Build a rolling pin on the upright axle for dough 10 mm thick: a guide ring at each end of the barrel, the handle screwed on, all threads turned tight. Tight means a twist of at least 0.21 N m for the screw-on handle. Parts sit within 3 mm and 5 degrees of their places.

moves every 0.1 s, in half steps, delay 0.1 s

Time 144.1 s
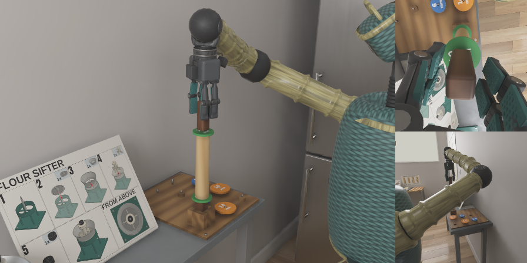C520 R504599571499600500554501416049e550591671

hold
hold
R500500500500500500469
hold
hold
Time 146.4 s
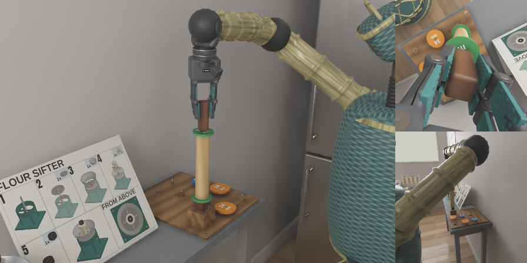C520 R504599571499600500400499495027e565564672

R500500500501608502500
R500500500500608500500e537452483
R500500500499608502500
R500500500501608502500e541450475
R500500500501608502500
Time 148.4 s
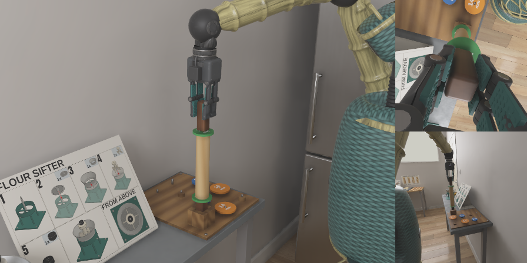C520 R504600571499600500579500438027e609521627

R501498502500522500500
hold
hold
hold
hold
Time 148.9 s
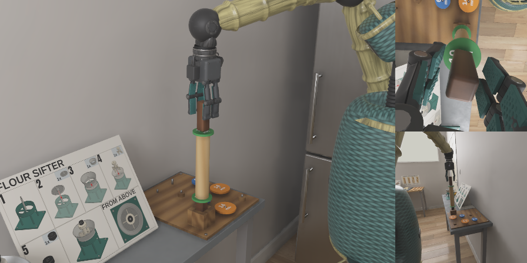C520 R504600571499600500563501423049e611520622

hold
hold
R500500500500454500500e481506539
R499500498502406499500
R499502502500388500500e455520585
R500500500500390500500
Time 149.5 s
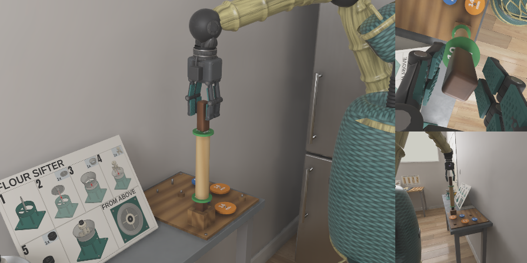C520 R504600570499600500580501439049e608521629

R500500500500390500500e451530580
R499500498500388500500
R498502501500388500500e448540570
R500500500502390499500
R502500499502390499500e448546557
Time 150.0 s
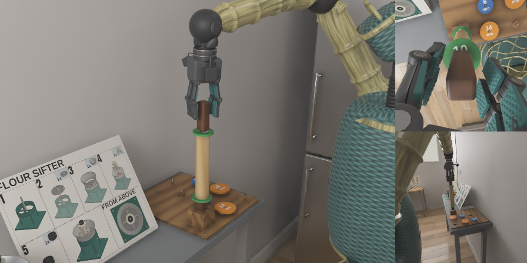C520 R504600571498600500592501539049e595529650

R501500498501388498500
R500502500501388498500e450550549
R500500500499390498500
R499500498500390500500e455552539
R499500498500388500500
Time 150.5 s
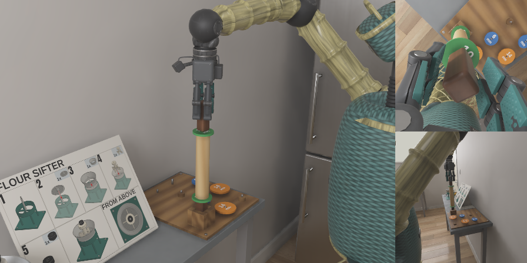C520 R504600571499600500502500600049e582542663

R500502500502388499500e456556528
R502502499502390499500
R502502499502390499500e458554521
R499500498502388499500
R499502498501388498500e462554513
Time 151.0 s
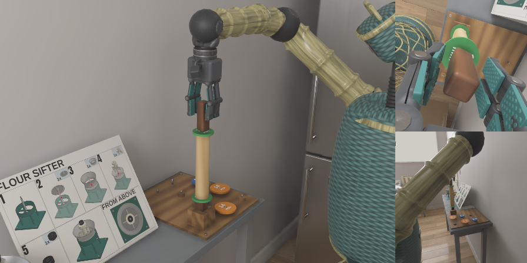C520 R504599571498600500415498552049e571556671

R500500500501388498500e462556512
R500500500500388500500e465554509
R500500500500390500500e470548505
R502502499502392499500e471546500
R499500498502392499500e473544500
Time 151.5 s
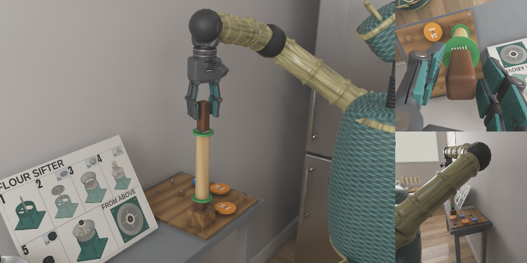C520 R504600571499600500412499452049e561570674

R499500498502394499500e474544497
R500500500502394499500
R502502499502394499500e478540496
R502500499500394500500e477540494
R500502500501394498500e479542494
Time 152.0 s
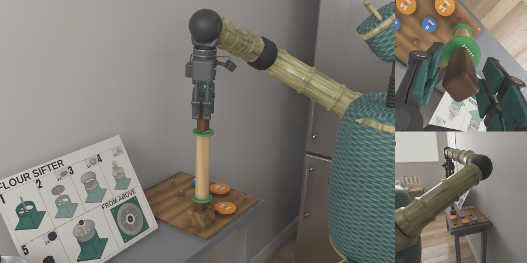C520 R504599571499600501493500400049e554582673

R500500500502394499500e481538491
R501500498500422500500
R499500498500464500500
hold
R500500500502500499469
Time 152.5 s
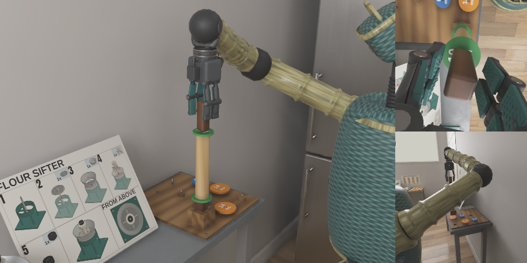C520 R504600571499600500563501422049e551589672

hold
R500500500500502500500
hold
hold
hold
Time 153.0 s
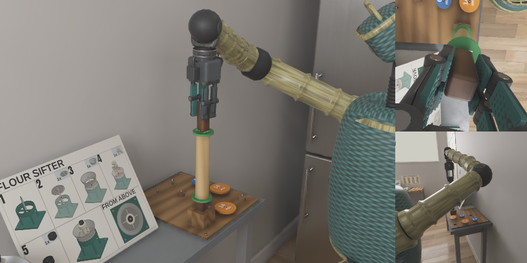C520 R504600571499600501563501423027e551589672

R502498499500544500500e505490503
R502500499498586501500
R502500499498602501500e517466509
R500500500498604501500e516468506
R500500500500606500500e520464504
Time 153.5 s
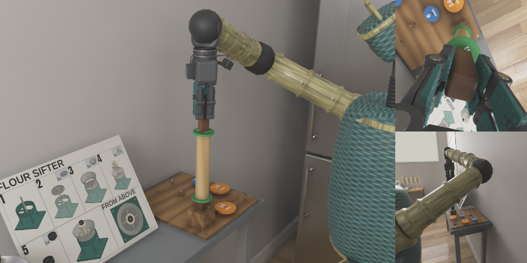C520 R504600571499600500518500402027e553584673

R500500500501608502500e521460502
R500500500501608502500
R500500500500608500500e528454502
R500500500498610501500e527456500
R500500500501610502500e529456498
